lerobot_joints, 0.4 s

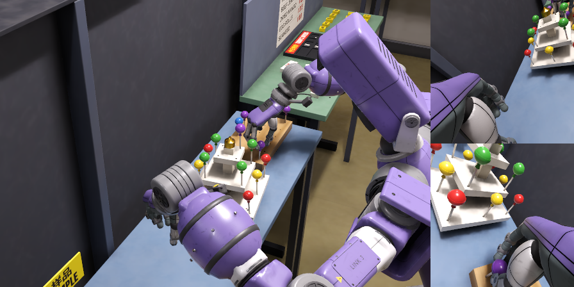R joints 115 70 -76 115 90 -59 -1, 509 -211 87, 0 0 -100, 71 71 0, 18, tips 15 30 124, 24 62 126, 6 63 125, -10 41 63. L joints 142 81 -83 98 109 -78 -20, 489 360 216, 0 0 -100, -77 64 0, 42, tips 15 -18 124, 24 -75 126, 6 -75 126, -10 -41 66. Torso joints 302. Camera 50 1063 980, 36 -75 -55, -90 -44 2
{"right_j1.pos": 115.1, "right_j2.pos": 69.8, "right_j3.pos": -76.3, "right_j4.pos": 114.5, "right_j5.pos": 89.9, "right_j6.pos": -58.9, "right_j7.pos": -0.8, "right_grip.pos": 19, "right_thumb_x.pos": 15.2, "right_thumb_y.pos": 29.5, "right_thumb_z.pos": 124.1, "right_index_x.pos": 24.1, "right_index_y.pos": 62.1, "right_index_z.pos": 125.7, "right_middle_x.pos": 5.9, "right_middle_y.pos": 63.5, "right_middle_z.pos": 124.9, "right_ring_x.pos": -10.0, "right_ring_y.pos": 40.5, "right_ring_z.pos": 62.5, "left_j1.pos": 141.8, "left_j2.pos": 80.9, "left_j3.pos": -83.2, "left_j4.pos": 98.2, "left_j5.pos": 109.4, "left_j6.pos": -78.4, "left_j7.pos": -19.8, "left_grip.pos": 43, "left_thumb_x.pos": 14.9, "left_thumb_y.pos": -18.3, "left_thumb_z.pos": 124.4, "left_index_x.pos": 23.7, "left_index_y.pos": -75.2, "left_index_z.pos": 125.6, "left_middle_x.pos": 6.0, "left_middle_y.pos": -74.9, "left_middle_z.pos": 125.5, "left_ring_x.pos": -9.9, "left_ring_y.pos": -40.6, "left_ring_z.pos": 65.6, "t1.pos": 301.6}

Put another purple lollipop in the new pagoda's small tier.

{"right_j1.pos": 121.1, "right_j2.pos": 69.3, "right_j3.pos": -77.2, "right_j4.pos": 113.8, "right_j5.pos": 93.4, "right_j6.pos": -62.3, "right_j7.pos": -0.5, "right_grip.pos": 3, "right_thumb_x.pos": 16.2, "right_thumb_y.pos": 39.3, "right_thumb_z.pos": 122.2, "right_index_x.pos": 23.1, "right_index_y.pos": 55.8, "right_index_z.pos": 124.0, "right_middle_x.pos": 5.9, "right_middle_y.pos": 61.1, "right_middle_z.pos": 123.9, "right_ring_x.pos": -9.9, "right_ring_y.pos": 40.6, "right_ring_z.pos": 58.4, "left_j1.pos": 141.8, "left_j2.pos": 80.9, "left_j3.pos": -83.2, "left_j4.pos": 98.2, "left_j5.pos": 109.4, "left_j6.pos": -78.5, "left_j7.pos": -19.8, "left_grip.pos": 44, "left_thumb_x.pos": 14.8, "left_thumb_y.pos": -17.9, "left_thumb_z.pos": 124.5, "left_index_x.pos": 23.8, "left_index_y.pos": -75.6, "left_index_z.pos": 125.5, "left_middle_x.pos": 5.9, "left_middle_y.pos": -74.9, "left_middle_z.pos": 125.5, "left_ring_x.pos": -9.9, "left_ring_y.pos": -41.0, "left_ring_z.pos": 65.4, "t1.pos": 301.0}
